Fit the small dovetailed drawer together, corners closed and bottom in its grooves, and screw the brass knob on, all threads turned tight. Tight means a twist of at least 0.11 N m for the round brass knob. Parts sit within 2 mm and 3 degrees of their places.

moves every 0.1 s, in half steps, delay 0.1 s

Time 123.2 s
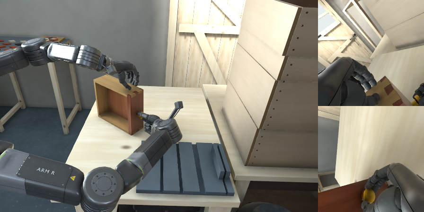C532 R488635448421499561536580548022t515529624i524566625m506566625r490540563l479539557e470617342 L476606460525594523430534437014t515468624i521438625m504439625r487438622l472436609e378579475

R498498501422500561500r500500497l500500498 Lt499506501
R497498499441500545500r500501497l500500498
R496496500469500522500
hold
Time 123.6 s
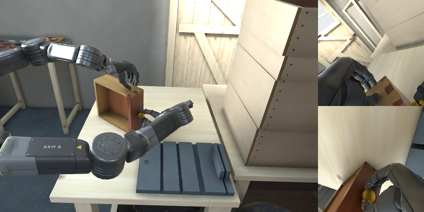C532 R488636448421500561499600499022t515529624i524565625m506566625r490540560l479539554e470607362 L476606460526594523430534437014t515468624i521438625m504439625r487438622l472436609e378579475

Rt502515496r500501498l500501498
Lt499505501
Rt501511497i499494498m500495498 Lt499505501
R496498500505498497500t500504499i500498499m500498499r500500501l500500501
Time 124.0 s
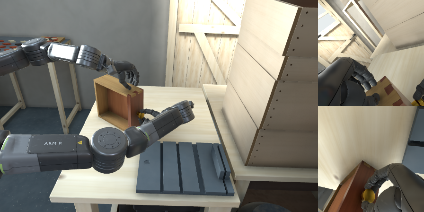C532 R488636448421500561496600495022t515529624i524565625m506566625r490541557l479540552e470607364 L476606460525594523430534437014t515468624i521438625m504439625r487438622l472436609e378579475

R497498499513498490500t500499500i500501500m500501500r500499501
R497498499540500470500t500498500i500501500m500501500
R497498499567500448500t499498500i500502500m500502500l500499501e508536392
R496498498585502435500t499498500i500502500m500502500
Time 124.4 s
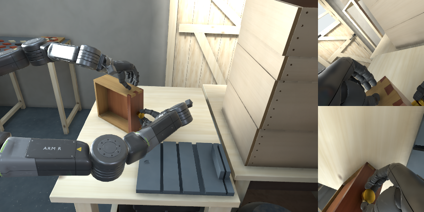C532 R488636448421500561509599512026t516527624i524567625m506568625r490540558l478540553e471609358 L476606460525594523430534437014t515468624i521438625m504439625r487438622l472436609e378579475

R497496499591502430500
R497498499593502429500r500500501
R498498501593502429500t500499500r500500502l501500503e468582456
R498498501591502430500
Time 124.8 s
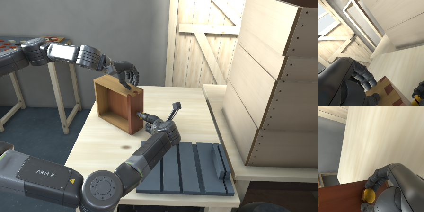C532 R487635448420500560548559564029t515525624i524569625m506569625r490540559l478539553e469621339 L476606460525594523430534437014t515467624i521438625m504439625r487438622l472436609e378579475

R500498500588502432500r500500502l500500503
R499502498561502454500r500500502l500500502
R499502498528502480500
Rr500500502l501500502
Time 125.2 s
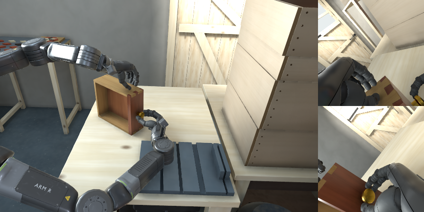C532 R487636448421501561561501579029t515525624i524569625m506570625r490540561l478539557e461637339 L476606460525594523430534437014t515468624i521438625m504439625r487438622l472436609e378579475

Rr500500502 Lt499505502
Rl500500502
R498498501499500503500t500505500i499495500m500495500r500500503
R498498501494500506500l500500501
R497498502476500518500t500505500i500495500m500495500
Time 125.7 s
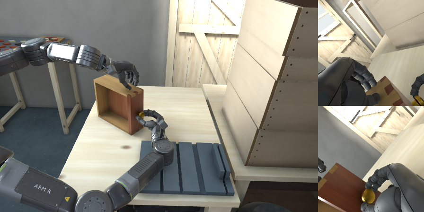C532 R488636447421500561561501579025t515527624i524567625m506567625r490540565l478539559e460638340 L476606460525594523430534437014t515467625i521438625m504439625r487438622l472436609e378579475

R497496502445498541500t500502499i500499499m500499499
R497496502422498561500t501508498i499497499m500497498r500500499l500500499
R496498500411500569500t502513496i499494498m500494497r500500497l501500497e543400508
R497498502409502570500t503514496i499493498m500492497 Lt500506500
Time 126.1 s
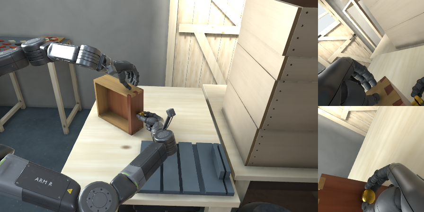C532 R488635448420499560553548570023t514528624i524566625m506567625r490540565l479539559e466628337 L476606460525594523430534437014t515467625i521438625m504439625r487438622l472436609e378579475

R498498501406500570500r500500497
R498498501410500568500r500500497l501500498
R498498501417500564500m499493498l500500498
R498498501428500555500r499500497l500500498
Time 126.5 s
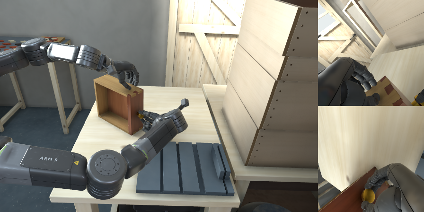C532 R488636448421500561517596522022t515529624i524565625m507566625r491540561l479539556e471612348 L476606460525594523430534437014t515468624i521438625m504439625r487438622l472436609e378579475

R497496499452498537500r499500497l500500498
hold
Rt501513497r500501498l500501498 Lt499505502
R497498499500500500500
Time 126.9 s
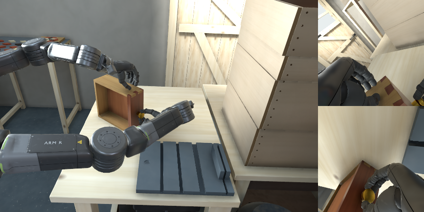C532 R488636448421500561496600495022t516529624i524565625m506566625r490540559l479539553e470607364 L476606460525594523430534437015t516468624i521438625m504439625r487438622l472436609e378579475

hold
Ri499493498r500501499l500501499 Lt499505501
R496498500502500499500t500507498i499496499m500496499 Lt499505501
R496498500507500496500t500501500i500499500m500499500r500499500l500500501
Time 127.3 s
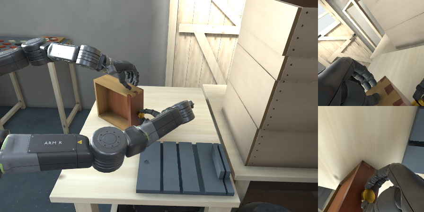C532 R488636448421500561496600495022t515529624i524565625m506566625r490541557l478541552e470607364 L476606460525594523430534437014t515467624i521438625m504439625r487438622l472436609e378579475

R497498499524500482500t500499500i500501500m500501500r500499501l500499501e509508456
R497498499552500459500t500499500i500502500m500502500 Lt499505501
R497498499575500441500t500498500i500502500m500503500
R496498500586500433500i500502500
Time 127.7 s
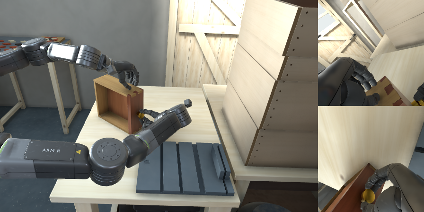C532 R488636448421500561514597519026t516527624i524567625m506568625r490540558l478540553e471609355 L476606460525594523430534437014t515467624i521438625m504439625r487438622l472436609e378579475

R497496499591500430500i500501500m500501500e483564413
R497496499593502429500
R500498500593502429500t499499500r500500502l501500502
R498498501591502430500l501499502 Lt499506501
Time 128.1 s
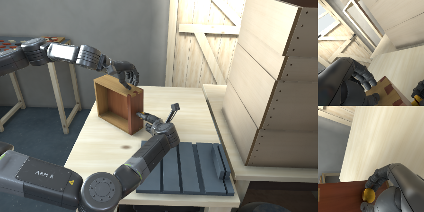C532 R487635448420500560551553568028t516526624i524569625m506569626r490540558l478540553e468621338 L476606460525594523430534437014t515467624i521438625m504439625r487438622l472436609e378579475

R500500500581502440500l500500502
R500502500549502465500r500500502l500500501
R500500500518502487500l500500502
R497498499r500500502l501499502
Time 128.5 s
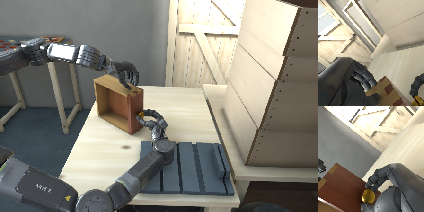C532 R488636448421500561561500579029t515525624i524569625m506569626r490540561l478540555e461638340 L476606460525594523430534437014t515468624i521438625m504439625r487438622l472436609e378579475

Rr500500502l501499503
Rt500502500i499499500m500498500r500500504l501500503
R498498501498500504500t500505500i499495500m500495500
R498498501491500508500t500505500m500495500
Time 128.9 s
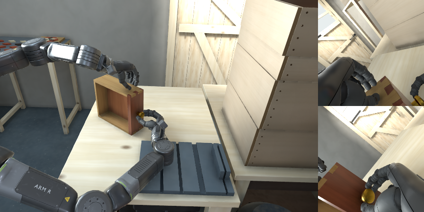C532 R488636447421500561561500579027t515526624i524568625m506568626r490540564l479539559e460638340 L476606460525594523430534437014t515467624i521438625m504439625r487438622l472436609e378579475

R497496502463500528500t500502500i500495500m500494500e526452481
R497496502435498551500t500505499i500499500m500498499
R496496500413498566500t502511497i499497499m500496498r500500498l500500498 Lt500505501
R496496500409500570500t503516496i499495498m500494497r500500497
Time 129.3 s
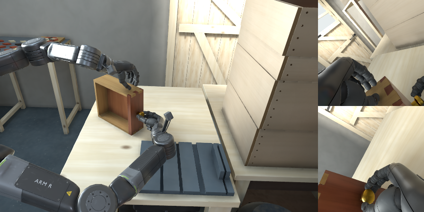C532 R488636448420499561556538574024t514527625i524566626m506566626r490540565l479539559e464630337 L476606460525594523430534437014t514468624i521438625m504439625r487438622l472436609e378579475

R497496502408500569500t502514496i499494498m500493497l501500497
R497498502408500569500t502514496i499492498m500491497r500500497e523424577
R498498501411500567500r500500497l501500498
R498498501418500563500l500500498
